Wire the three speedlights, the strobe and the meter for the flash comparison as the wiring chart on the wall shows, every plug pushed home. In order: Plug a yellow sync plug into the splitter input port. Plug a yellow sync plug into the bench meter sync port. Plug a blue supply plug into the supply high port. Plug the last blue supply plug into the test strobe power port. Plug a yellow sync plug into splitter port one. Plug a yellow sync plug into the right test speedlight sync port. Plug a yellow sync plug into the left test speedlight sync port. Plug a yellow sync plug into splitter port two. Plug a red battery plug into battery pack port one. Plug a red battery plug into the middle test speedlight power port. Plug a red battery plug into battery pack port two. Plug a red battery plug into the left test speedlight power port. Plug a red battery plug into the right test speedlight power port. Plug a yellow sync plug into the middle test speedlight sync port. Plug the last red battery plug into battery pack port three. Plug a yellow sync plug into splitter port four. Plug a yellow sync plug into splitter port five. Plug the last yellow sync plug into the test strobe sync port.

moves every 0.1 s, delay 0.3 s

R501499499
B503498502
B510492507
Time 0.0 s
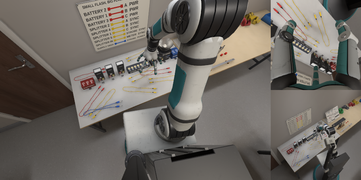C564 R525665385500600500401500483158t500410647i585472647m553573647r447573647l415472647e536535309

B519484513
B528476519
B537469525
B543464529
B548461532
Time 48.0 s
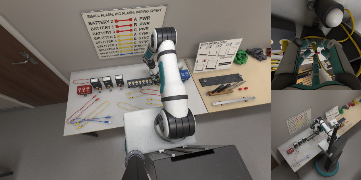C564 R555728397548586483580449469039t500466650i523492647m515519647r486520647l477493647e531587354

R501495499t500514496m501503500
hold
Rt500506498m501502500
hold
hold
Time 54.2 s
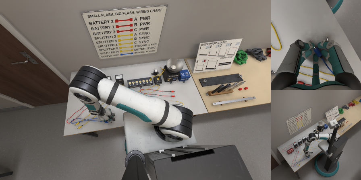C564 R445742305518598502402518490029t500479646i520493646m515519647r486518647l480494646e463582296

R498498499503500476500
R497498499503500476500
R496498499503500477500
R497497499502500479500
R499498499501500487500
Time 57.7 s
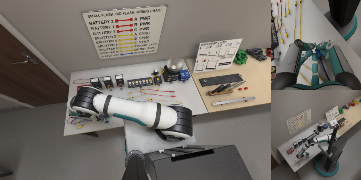C564 R443730305572569508432572490023t500481644i517496644m515514644r486513645l482496644e456604289

R478445499492480504500t500512492i481507485m481482481r520481480l518507485
R478445499492480504500t500505496i488505492m486488488r515487487l511505492
R478445499493480505500t500500499i496503498m491494494r511494494l504503498
R478446500494480505500t500494502i504501502m496501499r505501498l495501502
R478446500494480505500t500491504i510499505m500506502r501506502l489499505
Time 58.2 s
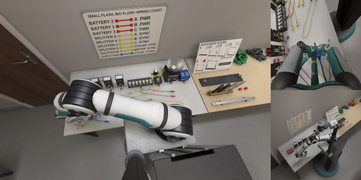C564 R433706306562576519435564459010t500490640i508498639m513508642r487507642l492497640e460584284

R477446500495479505500i510499505
R477447499496479505500t500500501i501501501m495498498r506497498l499502501
R477447500497479504500t500515492i481506487m485483486r515483485l519506487
R477447500497480504500t500525483i468510472m479473473r521473472l532509473
R477446500498480505500t500492505i509498506m506508506r494508506l490498506
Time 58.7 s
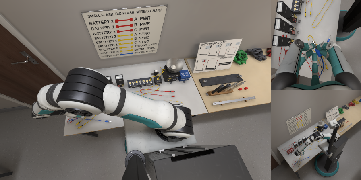C564 R419677306544584531450552430022t500481644i516497644m513513644r487513644l483496644e471563279

R477447500499479505500t500492506i510499508m506507507r494507508l489499508
R477447500500479504500i509499507m504506507r495506507l491500507
R476447500501480504500t500500502i501500503m500501503r500500503l499500503
R476447500502481504500t500503501i497501501m498498501r502497501l503501501
R481456500502484503500t500504501i495501500m497496500r503496500l505501500
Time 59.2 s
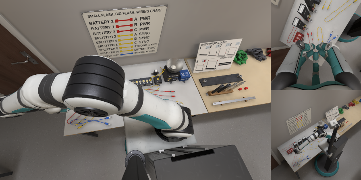C564 R406649306523588541477546414018t500482645i515496646m511513645r490512645l483496646e482550276

R491476500501491502500t500505500i494501499m497495499r504495499l506501499
Rt500505499i494501499m496495499r504495499l506501499
R501500501t500505500i494502500m497496500l506502500
R501499500t500505500i493502502m497496500r504495502l506502500
R502499500t500502500m498498499l506502500
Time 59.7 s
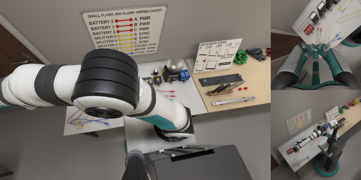C564 R396629306507588546498547412009t500487647i512497647m508511647r493509647l487496647e489544274

R507506499499503502500t500497499i504498497m501502498r497504498l497499498
R513517499497508505500t500493498i511496498m503505498r495507496l494498497
R520531500495513507500t500491499i514495498m505507499r490513499l490497497
R524543500493516508500t500491500i511497498m505507500r493509499l490497499
R526550499493517507500m504505500
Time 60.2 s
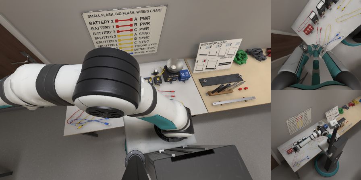C564 R396630306507589546496546411008t500487648i509497651m508511648r495508650l489496649e490543274

R526553499493518505500
R525554499494518504500
R525553499494518504500
R524553499494518503500
R524553499495519502500
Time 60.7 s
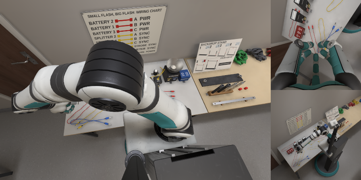C564 R409656305508594533462533414030t500477647i522493647m513518646r487519647l478493646e491543276

R523553499495519502500
R524553499495519502500
R523554499496520502500
R523554499497520501500
R522554499497520501500
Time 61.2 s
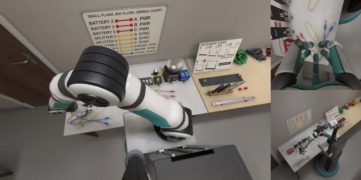C564 R420683305512597521436524427031t500477647i522493647m514519647r486519647l477492646e484549281

R521554498497520502500
R521554499498520502500
R520554499499520501500
R517546499499517501500
R513535499499513501500
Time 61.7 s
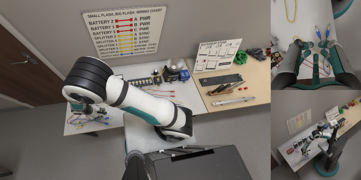C564 R432713304516598510413519455031t500477647i522493647m514519647r486519647l477492646e472562287

R507520499499508501500
hold
R501500500
hold
hold
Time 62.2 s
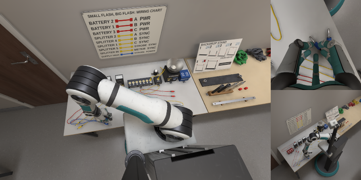C564 R439735303517599503403517481031t500477647i522493647m514519647r486519647l477492646e464577292

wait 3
R501506499501497500500
R501513498501495501500
R501514498
R501511499
R503508500
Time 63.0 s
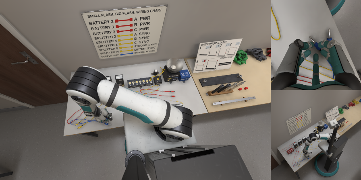C564 R439737303516599504404517478031t500477647i522493647m514519647r486519647l477492646e464578292

R505504501
R508502501
R510502502t500502500i498500500r501498500l501501500
R509502502t500504500i496501500r500499500l504502500
R507501501500500498500
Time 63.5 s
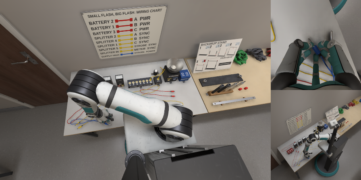C564 R440741303516599505404516477031t500477646i522493647m514519647r486519647l477492646e462583292

R504500500502500492500t500501499i497501498m497496498r503496498l502501498
R501499499503500485500
R498499499505500480500
R497498499506500479500r503499499
R497497499506500478500
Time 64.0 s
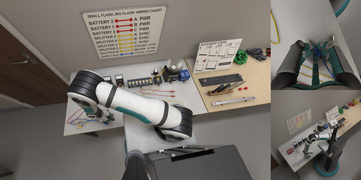C564 R443741304523597506406524477027t500481646i518494646m514518646r486517646l481494645e461583292

R496497499505500477500
R496498498505500478500
R497498498505500480500
R499498499504500487500
hold
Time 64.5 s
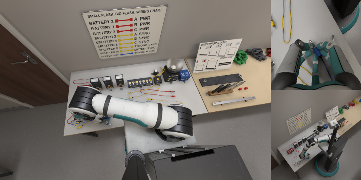C564 R442740304556582514421557480026t500480645i518494645m514517646r486516646l481494645e456599287

hold
hold
Rt500506497i492502496m492492495r508492494l509502496
Rt500516491i479507486m484481485r516481484l522507486
Rt500524484i468510474m477472473r523472472l532510475
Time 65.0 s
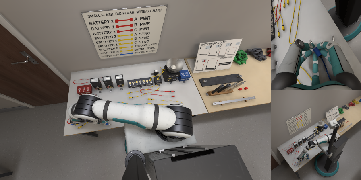C564 R442739303570569518433573484026t500480645i518494645m514517646r486516646l481494645e454611284

Rt500524482i471509474m476473471r524473471l528509476
Rt500518487i473509477m477477474r523477474l526508478
Rt500514489
R501496500
R501490500
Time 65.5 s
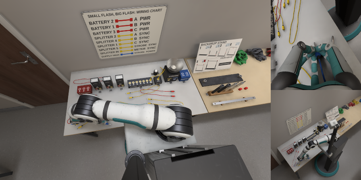C564 R442739303570569518433573484009t500492639i509497640m513507642r487507642l491497639e454611284

R501484500
R501481499
R501484499
hold
R501498500
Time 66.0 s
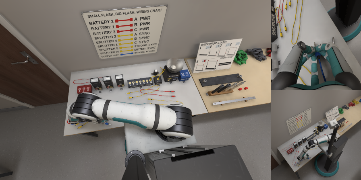C564 R442735303570569518433572484009t500492639i509497640m513507642r487507642l491497639e454608284

hold
hold
R501505500
R501511500
R501514500
